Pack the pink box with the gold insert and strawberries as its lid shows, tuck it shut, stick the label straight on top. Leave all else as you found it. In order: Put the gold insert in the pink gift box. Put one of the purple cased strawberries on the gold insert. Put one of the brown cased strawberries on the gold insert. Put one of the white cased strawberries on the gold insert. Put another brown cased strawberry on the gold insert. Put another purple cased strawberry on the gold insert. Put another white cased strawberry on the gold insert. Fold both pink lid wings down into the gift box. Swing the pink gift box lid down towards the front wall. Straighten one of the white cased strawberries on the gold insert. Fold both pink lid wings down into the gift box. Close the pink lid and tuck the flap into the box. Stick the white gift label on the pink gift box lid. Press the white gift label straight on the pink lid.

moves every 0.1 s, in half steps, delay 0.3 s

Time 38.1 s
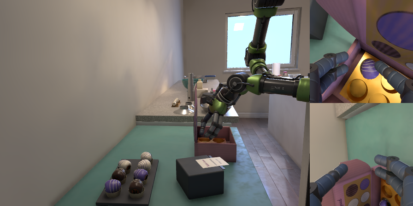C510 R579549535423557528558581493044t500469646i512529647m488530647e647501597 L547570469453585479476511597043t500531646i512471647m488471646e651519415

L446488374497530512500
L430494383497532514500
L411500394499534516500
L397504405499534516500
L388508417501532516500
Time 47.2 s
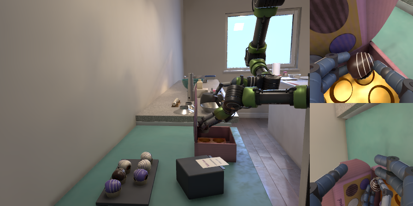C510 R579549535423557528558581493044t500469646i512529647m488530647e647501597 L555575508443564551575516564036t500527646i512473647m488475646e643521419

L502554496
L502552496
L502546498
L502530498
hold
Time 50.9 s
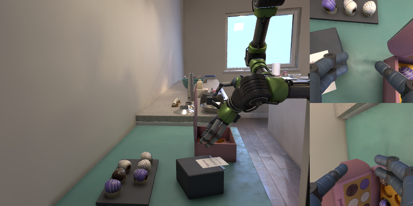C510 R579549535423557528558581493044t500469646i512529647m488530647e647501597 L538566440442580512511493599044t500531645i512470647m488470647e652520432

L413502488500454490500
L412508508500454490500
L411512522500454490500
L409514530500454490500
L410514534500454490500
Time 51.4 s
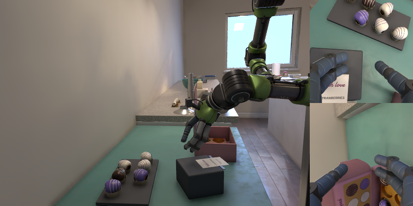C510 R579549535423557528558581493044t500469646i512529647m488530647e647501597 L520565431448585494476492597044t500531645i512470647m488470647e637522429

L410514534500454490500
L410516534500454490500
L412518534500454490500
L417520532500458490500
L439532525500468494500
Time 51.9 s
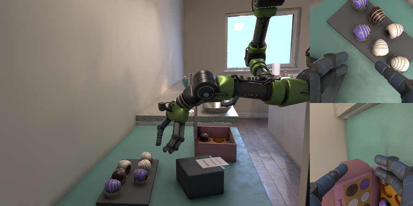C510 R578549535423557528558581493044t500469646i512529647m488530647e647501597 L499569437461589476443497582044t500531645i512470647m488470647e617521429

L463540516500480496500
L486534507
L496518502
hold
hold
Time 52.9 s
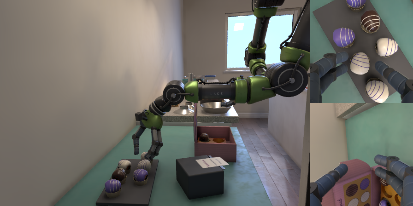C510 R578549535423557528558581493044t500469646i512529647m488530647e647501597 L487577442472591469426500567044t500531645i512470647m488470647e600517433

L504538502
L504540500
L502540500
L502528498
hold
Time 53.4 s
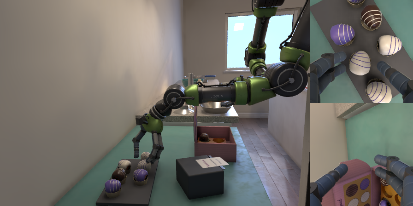C510 R579549535423557528558581493044t500469646i512529647m488530647e647501597 L487583442472591468426501567051t500535645i512467647m488467647e600517433

hold
hold
hold
hold
Lt500496500i500505500m500504500
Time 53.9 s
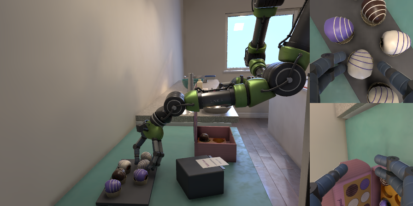C510 R578549535423557528558581493044t500469646i512529647m488530647e647501597 L487587442472591469426500567051t500535645i512467647m488467647e599517433

Lt500495500m500505500
Li500505500m500505500
Lt500495500i500506500m500505500
Lt500495500i500506500m500505500
Lt500495500i500506500m500505500
Lt500501500i500506500m500501500
Lt500499500i500501500
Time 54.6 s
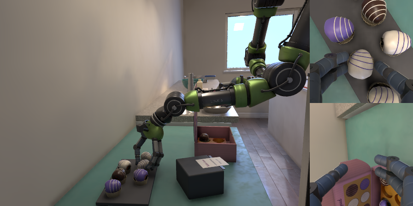C510 R578549535423557528558581493044t500469646i512529647m488530647e647501597 L487587442472591469426500567038t500528645i512474647m488473647e599517433

Lt500496499i500503499m500503499
Lt500491498i500504498m500506498
Lt500490497i500506498m500507498
L502496500i500506498
L502490500m500507499
L502476500i500507498
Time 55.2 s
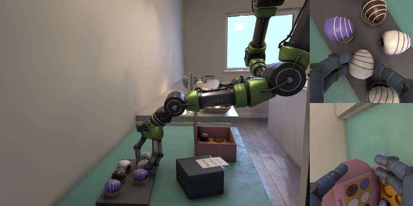C510 R578549535423557528558581493044t500469646i512529647m488530647e647501597 L487587442472591469426500567034t500527645i512477647m488474646e599517433

L504458498
L514432497
L532410494500502500500
L562406489500504500500
L587412486500508500500
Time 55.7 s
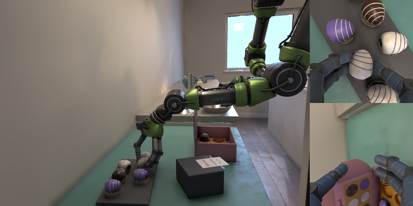C510 R578549535423557528558581493044t500469646i512529647m488530647e647501597 L487583442472591469426500567032t500525644i512478646m488475647e601517433

L607424481500510500500
L613428481500512500500
L617432480500512500500
L617434480500510500500
L619436482500510500500
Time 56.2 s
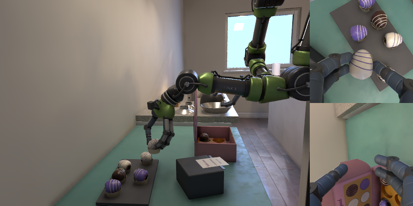C510 R578549535423557528558581493044t500469646i512529647m488530647e647501597 L502565440470591470429500571032t500525644i512478646m488475647e619522430

L619436484500510500500
L620440496500512500500
L621448512500514498500
L612466541500516498500
L599484567500516498500
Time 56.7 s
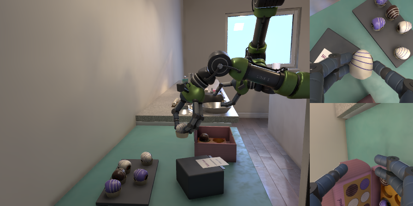C510 R578549535423557528558581493044t500469646i512529647m488530647e647501597 L526551437467590473435499576032t500525644i512478646m488475647e641522426

L575506593500516500500
L553524610500514500500
L532540619500514500500
L520548621502512498500
L512550622502512498500
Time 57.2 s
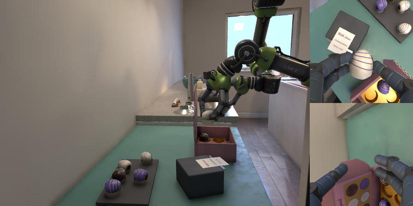C510 R579549535423557528558581493044t500469646i512529647m488530647e647501597 L548547451464590477445500583032t500525644i512478646m488475647e654519418

L510550622502512500500
L510552622500512500500
L510554620500512500500
L509562608502510500500
L508572590502508500500
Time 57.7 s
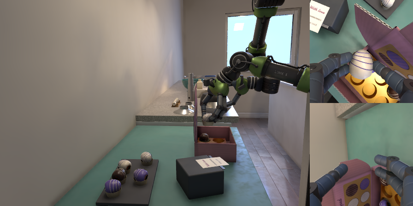C510 R579549535423557528558581493044t500469646i512529647m488530647e647501597 L550557477463590479452500588032t500525644i512478646m488475647e643521416

L507574560
L505566530
L502542510
L502522500
hold
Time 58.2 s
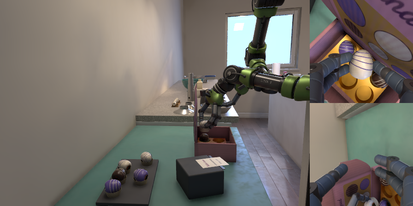C510 R579549535423557528558581493044t500469646i512529647m488530647e647501597 L551571494462590481457501590032t500525644i512478646m488475647e635522422

hold
L502498498t500493499m500507498
hold
L502508498
L502526498
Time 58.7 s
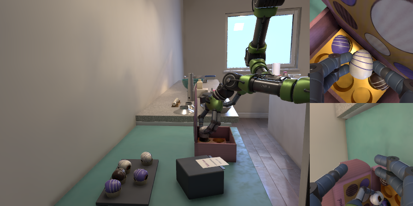C510 R579549535423557528558581493044t500469646i512529647m488530647e647501597 L552574495462591482457500590032t500525645i512478646m488475647e635522422

L502542498
L502550500
L502550500
L502548500
L502538498
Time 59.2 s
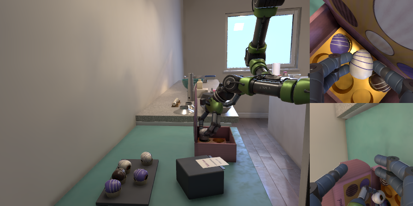C510 R579549535423557528558581493044t500469646i512529647m488530647e647501597 L552580495462591482457500590032t500526645i512478646m488475646e635522422

hold
hold
hold
hold
hold
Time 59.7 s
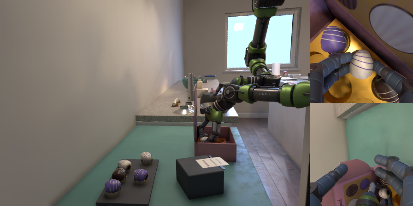C510 R579549535423557528558581493044t500469646i512529647m488530647e647501597 L552587495462591482457500590032t500526645i512478646m488475646e635522423

hold
L500502498
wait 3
Lt500496499i500503499m500503499
Lt500499500i500500501m500500501
Lt500502500i500498500m500498500
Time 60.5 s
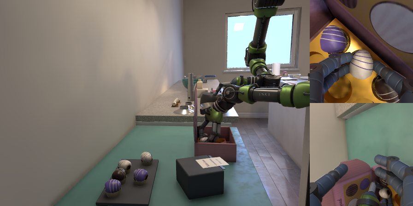C510 R579549535423557528558581493044t500469646i512529647m488530647e647501597 L552587495462591482457500590032t500526645i512478646m488475646e634522423

Lt500503500i500497500m500497500
Lt500503500i500497499m500496500
Li500497500
Lt500501500m500496501
Lm500496501
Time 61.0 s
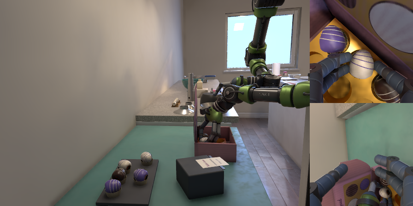C510 R579549535423557528558581493044t500469646i512529647m488530647e647501597 L552587495462591482457500590038t500530645i512475646m488474646e634522423

L502490496m500495501
L502470496
L500440494
L499412486i500497500m500501500
L496410460
L492430422
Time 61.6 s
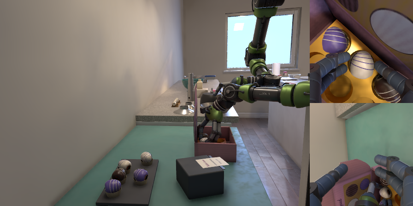C510 R579549535423557528558581493044t500469646i512529647m488530647e647501597 L552583494462591482457500590042t500530645i512474647m488469646e635522422

L489458390
L486478373498500500500
L486488367
L485492365
L485494365
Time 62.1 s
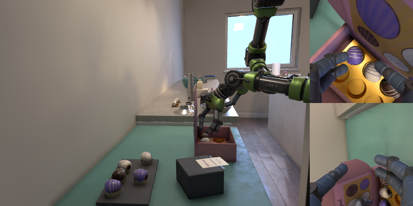C510 R579549535423557528558581493044t500469646i512529647m488530647e647501597 L549570476462591482457500590042t500530645i512471647m488470646e644521416

L483494365498500500500
L484492367
L482492367
L466492375498498500500
L441494391496496498500
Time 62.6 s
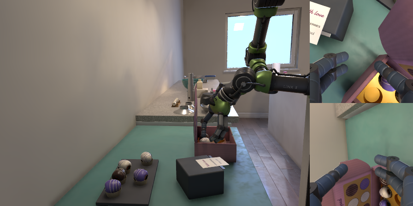C510 R579549535423557528558581493044t500469646i512529647m488530647e647501597 L546569448462591482457501590042t500530645i512471647m488470646e657518419

L412494414494496498500
L387496441492494496500
L374500464492494496500
L367502480492492496500
L365504488492492496500
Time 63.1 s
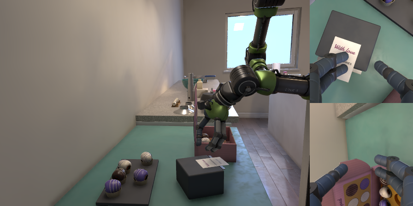C510 R579549535423557528558581493044t500469646i512529647m488530647e647501597 L531568429464591478455504589042t500530645i512471647m488470646e647521428

L368506494494494496500
L368508496494494496500
L368508496494494498500
L368508494494494498500
L368506494494494498500
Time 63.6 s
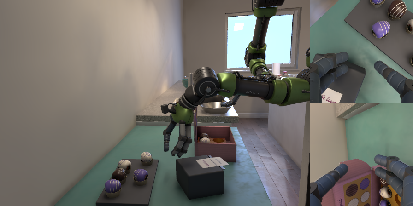C510 R578549535423557528558581493044t500469646i512529647m488530647e647501597 L505569427468591472451509587042t500530645i512471647m488470646e618522428

L370508496494494498500
L374510496494494498500
L396520497
L430534497498496500500
L466536498
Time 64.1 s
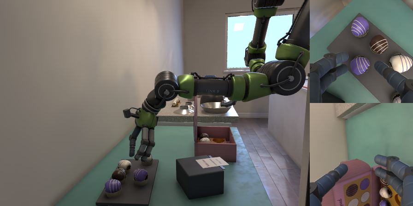C510 R578549535423557528558581493044t500469646i512529647m488530647e647501597 L477572426472590467447515584042t500530645i512471647m488470646e589513428

L490526498
hold
hold
hold
hold
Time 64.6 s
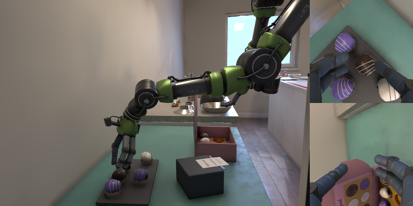C510 R578549535423557528558581493044t500469646i512529647m488530647e646501597 L468577425472590465446515583042t500530645i512471647m488470646e577506429

L500508504t500505500i500496500m500496500
L500518508i500495500
L500530508m500496500
L500538506
L502542504
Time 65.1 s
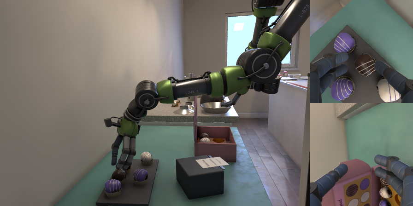C510 R578549535423557528558581493044t500469646i512529647m488530647e646501597 L468579426472590465446515583049t500534645i512468647m488468646e577506429

L502540502500500500500
L502528500
hold
hold
hold
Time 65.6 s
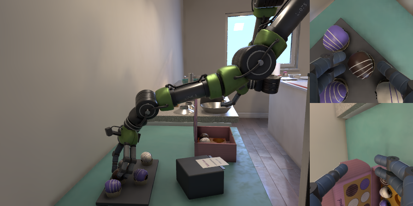C510 R578549535423557528558581493044t500469646i512529647m488530647e646501597 L468587427473590465446516583051t500535645i512466647m488466646e573503429

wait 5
Lt500495500i500505500m500505500
hold
Lt500495500i500505500m500505500
Lt500495500i500505500m500505500
Lt500495500i500501500m500505500
Lt500501500m500505500
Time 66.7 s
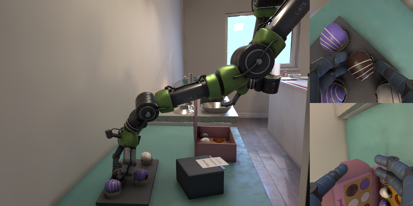C510 R578549535423557528558581493044t500469646i512529647m488530647e646501597 L467587427472590465446516583043t500530645i512470647m488471647e573503429

Lt500497499i500503499m500502499
Lt500494498i500506499m500503499
L502498500t500492498m500503499
Li500506499m500504499
L502496500t500493499i500506499m500505499
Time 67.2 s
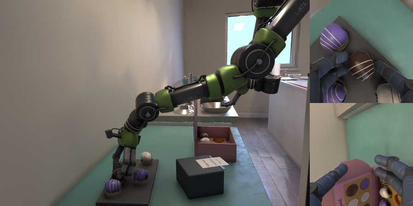C510 R578549535423557528558581493044t500469646i512529647m488530647e646501597 L467587427472590465446516583039t500529645i512471646m488473646e573503429

L504494498i500507499
L504482498t500493499i500508499m500506499
L502468498t500493498i500508498m500507498
L510444500500502500500t500492498m500507499
L528422501500504500500m500506499
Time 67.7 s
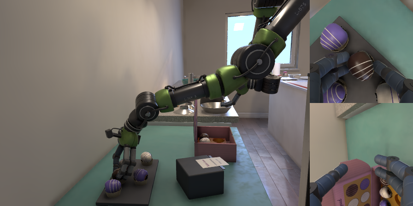C510 R578549535423557528558581493044t500469646i512529647m488530647e646501597 L468587427472590465446516583036t500527645i512473647m488474646e574503429

L556416501500508500500
L590428502500512500500
L614448501500514500500
L630460500500516500500
L632466500500518500500
